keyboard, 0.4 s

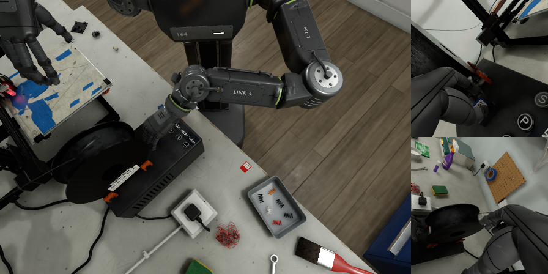R -279 294 275, 0 100 0, -2 0 -100, 81, tips 13 -10 103, 18 89 104, 3 90 105, -11 90 102, -24 88 86. L -174 570 230, -20 96 -20, 83 27 50, 10, tips 13 -39 103, 18 -60 108, 0 -61 105, -11 -62 102, -23 -67 92. Camera 715, -6 93 36, 100 7 0

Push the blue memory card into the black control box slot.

L> r2 s2 x1 thumb 3 0 0
